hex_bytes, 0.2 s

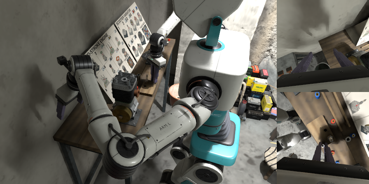R 94 786 1035, 0 100 0, -56 0 83, 12. L -261 595 604, -35 91 23, 54 0 84, 93. Base. Camera 824, 0 65 76, 100 0 0

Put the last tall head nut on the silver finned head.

8147F96B2800800800FF8800800800800800800466800800800
